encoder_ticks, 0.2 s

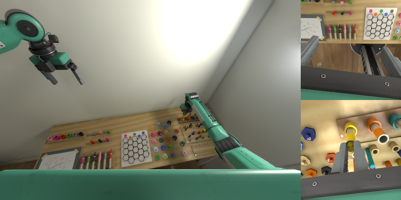R joints 30 20 -25 66 29 -89 4, 644 -302 122, 0 0 -100, 17 -99 1, 12. L joints 119 67 -104 112 105 -97 45, 502 366 599, 0 0 -100, 0 -100 0, 110. Torso joints 923. Base. Head 0 49. Camera 134 1 902, 65 0 -76, 0 -100 0
2395,2275,1759,2803,2373,1041,2089,12,3404,2811,862,3328,3245,939,2561,110,923,0,0,2048,2047,2609

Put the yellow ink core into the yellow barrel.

2394,2274,1758,2798,2372,1047,2088,9,3404,2811,862,3328,3245,939,2561,110,923,0,0,2048,2047,2609
